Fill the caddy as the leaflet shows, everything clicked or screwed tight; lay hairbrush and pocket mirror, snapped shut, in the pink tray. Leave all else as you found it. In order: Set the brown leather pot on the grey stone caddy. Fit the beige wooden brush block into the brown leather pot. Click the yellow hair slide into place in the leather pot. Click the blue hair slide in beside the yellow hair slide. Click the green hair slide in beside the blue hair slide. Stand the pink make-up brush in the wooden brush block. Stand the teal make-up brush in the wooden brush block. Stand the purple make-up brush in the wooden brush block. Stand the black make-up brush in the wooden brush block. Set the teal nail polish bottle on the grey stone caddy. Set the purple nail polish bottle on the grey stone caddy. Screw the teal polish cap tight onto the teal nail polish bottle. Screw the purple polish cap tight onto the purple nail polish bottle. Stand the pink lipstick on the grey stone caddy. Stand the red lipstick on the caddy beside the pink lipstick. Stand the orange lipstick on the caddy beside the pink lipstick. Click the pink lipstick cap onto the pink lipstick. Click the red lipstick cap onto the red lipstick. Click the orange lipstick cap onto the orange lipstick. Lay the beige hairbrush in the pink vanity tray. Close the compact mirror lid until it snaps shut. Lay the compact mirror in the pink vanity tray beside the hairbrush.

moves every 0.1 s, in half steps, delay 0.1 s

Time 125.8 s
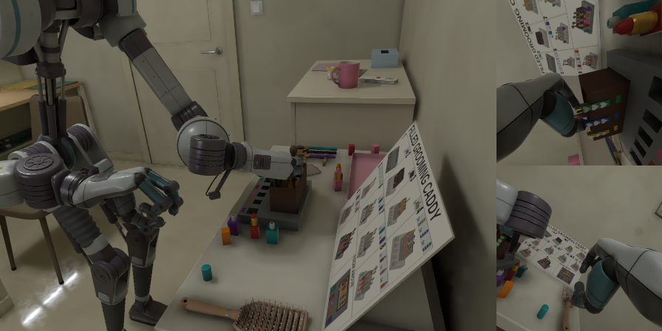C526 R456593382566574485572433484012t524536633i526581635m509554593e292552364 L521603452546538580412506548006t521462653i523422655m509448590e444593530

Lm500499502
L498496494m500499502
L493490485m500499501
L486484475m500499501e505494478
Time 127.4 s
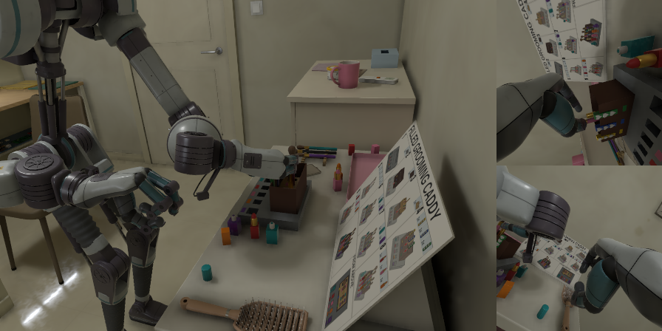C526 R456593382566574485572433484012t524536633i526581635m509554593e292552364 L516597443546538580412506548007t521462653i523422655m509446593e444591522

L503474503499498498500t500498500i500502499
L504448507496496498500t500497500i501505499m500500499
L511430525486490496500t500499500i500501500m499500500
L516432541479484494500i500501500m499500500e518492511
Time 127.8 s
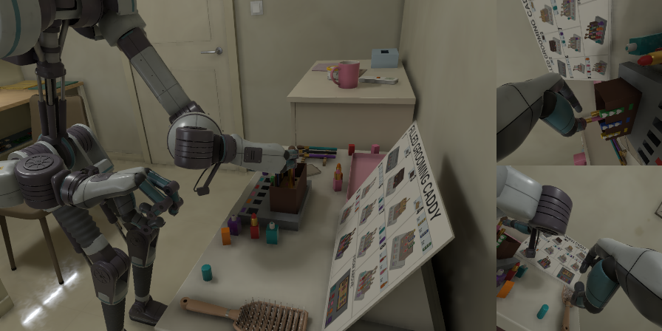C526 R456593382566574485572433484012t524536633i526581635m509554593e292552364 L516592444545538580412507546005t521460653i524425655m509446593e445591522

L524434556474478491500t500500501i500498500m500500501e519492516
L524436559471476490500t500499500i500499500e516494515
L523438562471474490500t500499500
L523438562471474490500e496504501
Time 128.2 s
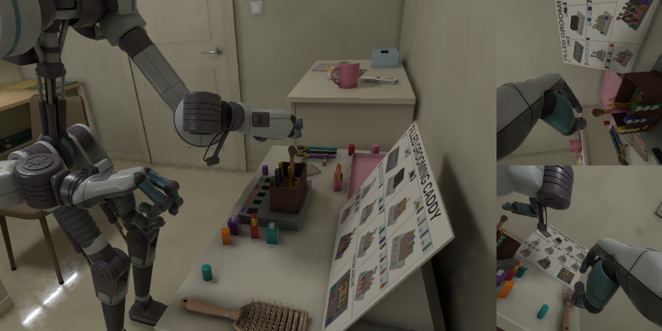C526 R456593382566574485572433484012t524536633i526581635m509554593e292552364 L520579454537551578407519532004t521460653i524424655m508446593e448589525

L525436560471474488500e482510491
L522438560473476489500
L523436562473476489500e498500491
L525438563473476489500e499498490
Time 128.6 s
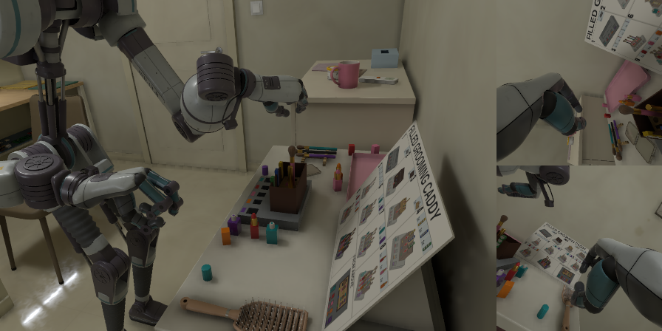C526 R456593382566574485572433484012t524536633i526581635m509554593e292552364 L524567466528565571405530509004t522460653i524424655m508446593e447590524

L522446563473476489500
L522452563473476489500
L522462563473474489500
L523474564471474490500
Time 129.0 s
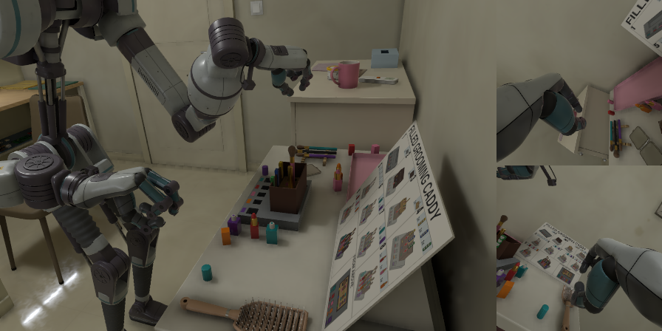C526 R456593382566574485572433484012t524536633i526581635m509554593e292552364 L529555481521579558408536483004t522460653i524424655m508446593e448590523

L523490564471476490500
L522502563473476489500e494508515
L522516563473476489500e487512519
L522526563471476488500e480516517
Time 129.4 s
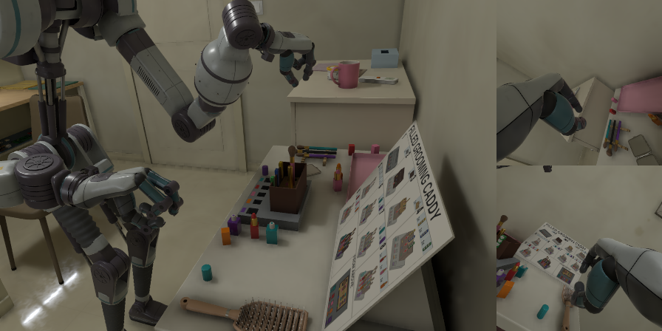C526 R456593382566574485572433484012t524536633i526581635m509554593e292552364 L533553492517588545415536462004t522460653i524424655m508446593e447590524

L520542564470476489500
L520554564471476490500
L520568564473476489500
L520578564473476489500
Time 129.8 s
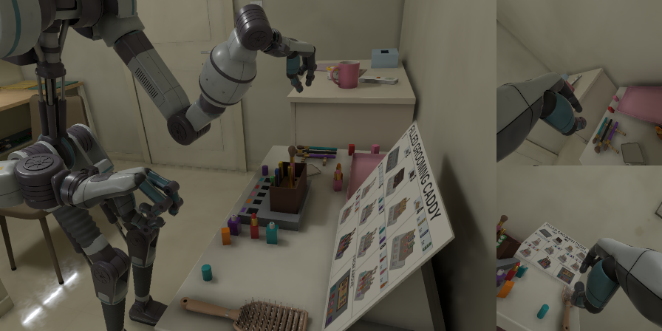C526 R456593382566574485572433484012t524536633i526581635m509554593e292552364 L537562504517594528426531441004t522460653i524424655m508446593e441595527

L519588565471476490500e450530527
L519588565470476489500e463526555
L519592565471476488500e463526555
L519592565471476488500e455524533
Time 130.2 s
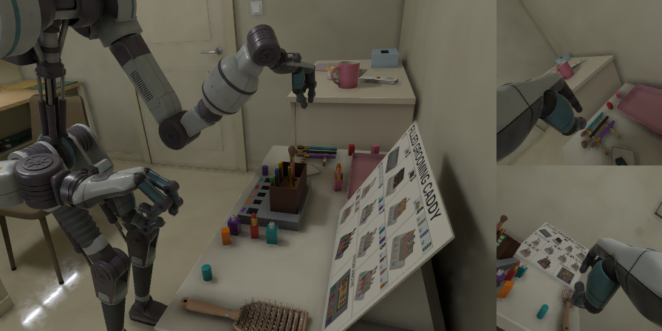C526 R456593382566574485572433484012t524536633i526581635m509554593e292552364 L542579517521597511439521423004t522460653i524424655m508446593e432600533

L518592561471476490500e449522511
L518586558471478490500e455518512
L515582555474480491500e467516536
L514574551477482491500e480512566
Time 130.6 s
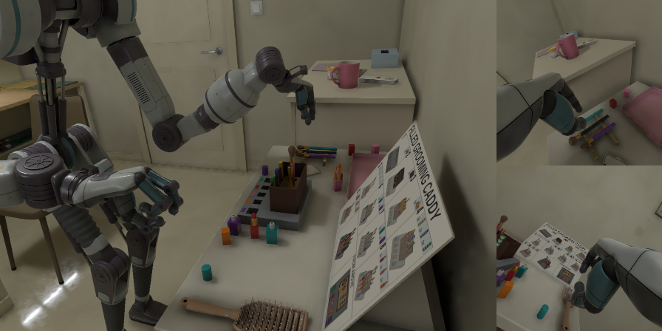C526 R456593382566574485572433484012t524536633i526581635m509554593e292552364 L546597529527596494455508411004t522460653i524424655m508446593e423605538

L512562545479484491500e490506584
L512554539484486493500e495502583
L509546532486488496500e498500572
L507534523489490496500e501498560
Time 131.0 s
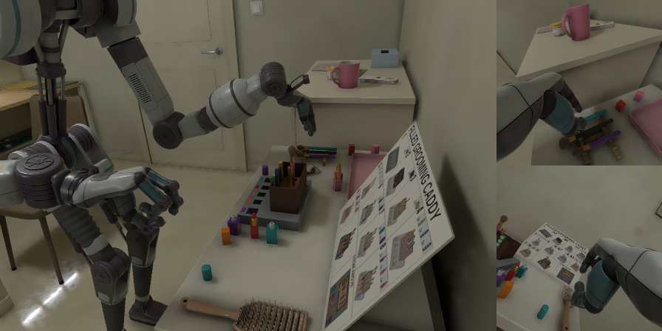C526 R456593382566574485572433484012t524536633i526581635m509554593e292552364 L549611538534593484466496406004t522460653i524424655m508446593e420606553

L503520513492494496500e502496546
L502510506e503496531
Le504496517
hold
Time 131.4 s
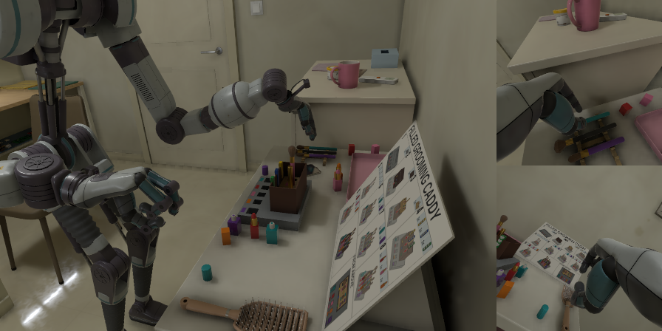C526 R456593382566574485572433484012t524536633i526581635m509554593e292552364 L550616541537591481470492405004t522460653i524424655m508446593e420606563

hold
hold
L498518501e499498517
L498536501498500501500e494500521
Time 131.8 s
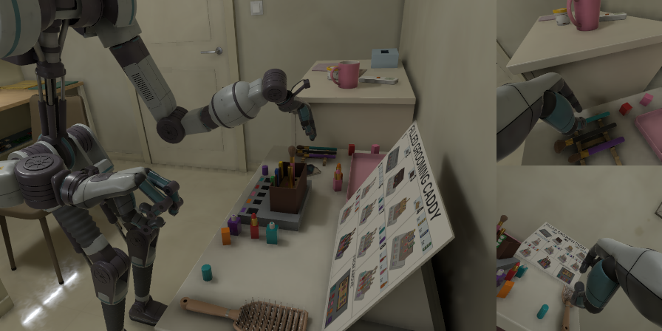C526 R456593382566574485572433484012t524536633i526581635m509554593e292552364 L550616541536591480470491405004t522460653i524424655m508446593e421606563

L498546501e489502515
L502540499e488504505
L502532499e493500511
L498526501e497498518
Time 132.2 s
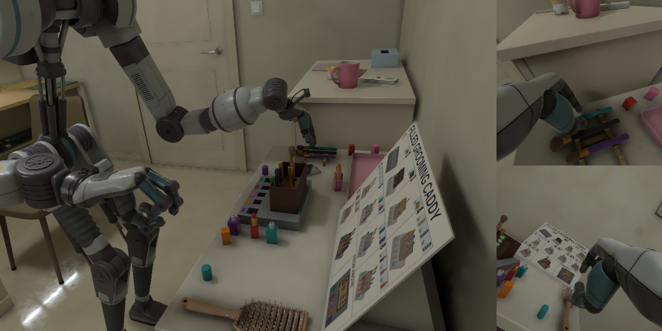C526 R456593382566574485572433484012t524536633i526581635m509554593e292552364 L550625541536591480470491405004t522460653i524424655m508446593e419606566

L498514501e497498515
hold
hold
hold
Lt500497500i500503500
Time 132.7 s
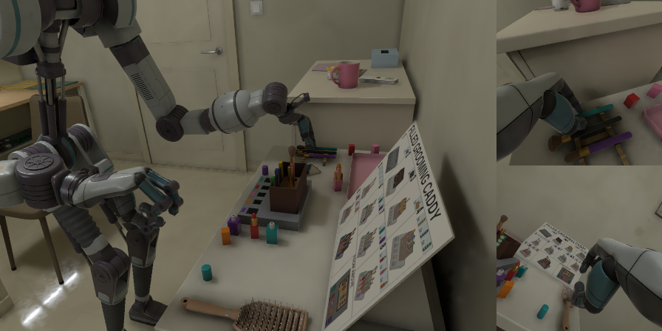C526 R456593382566574485572433484012t524536633i526581635m509554593e292552364 L550628541536591480470491405004t522460653i524424655m508446593e419605569

Lt500495500i500504500
Lt500495500i501505500
Lt500498500i501505500
Lt500497499i500502499m500500499
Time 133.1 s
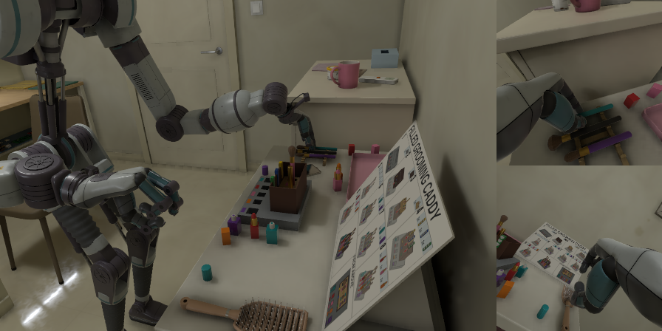C526 R456593382566574485572433484012t524536633i526581635m509554593e292552364 L550628541536591480470491405000t522457654i524428655m508446593e419605569

Lt500494498i500505498m500500497
Lt501490497i501508497m500501496
Lm500500496
Lt501491497i502509497m500500496
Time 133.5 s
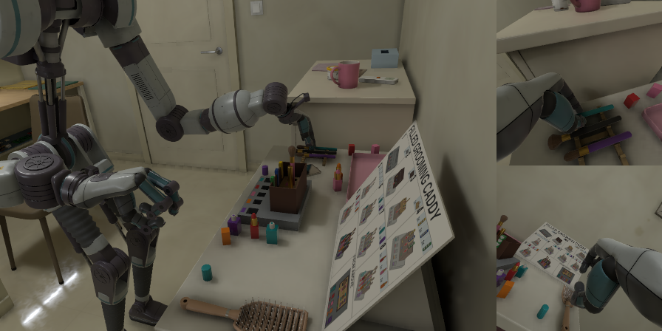C526 R456593382566574485572433484012t524536633i526581635m509554593e292552364 L550628541536591480470491405000t522455653i524428655m508446590e419605569

Lm500500496
Li501509497m500500496
hold
Lm500500496
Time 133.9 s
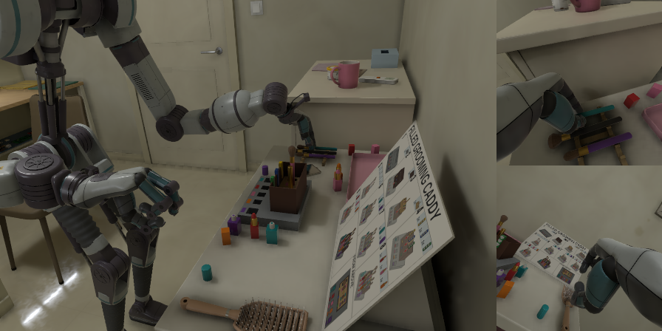C526 R456593382566574485572433484012t524536633i526581635m509554593e292552364 L550628541536591480470491405000t521455653i524429655m508446585e419605569

L500494500
L500480500m500500496
L500472500
L500472500m500499498
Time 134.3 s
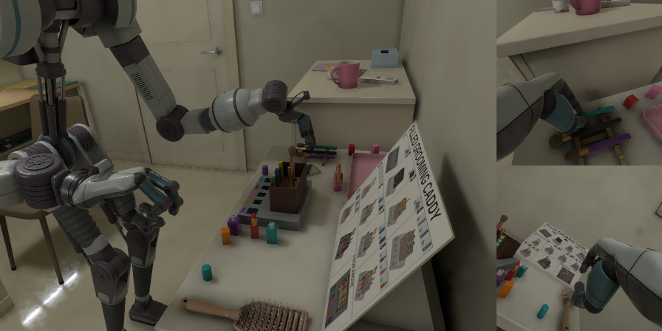C526 R456593382566574485572433484012t524536633i526581635m509554593e292552364 L550625541536591480470491405000t521455653i524429655m509446581e419605569

L500482500
hold
L502496499
hold
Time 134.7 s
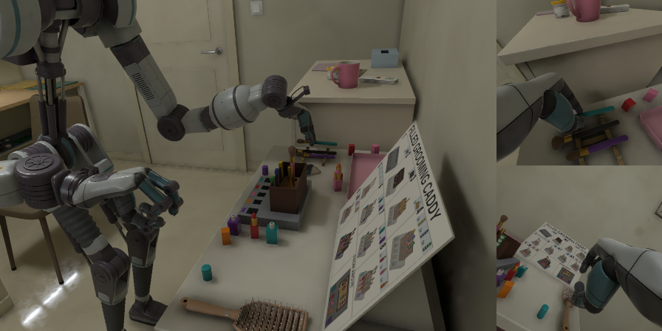C526 R456593382566574485572433484012t524536633i526581635m509554593e292552364 L550622541536591480470491405000t521455653i524429655m509445579e420605568

hold
hold
L500480500
L497460500500502500500
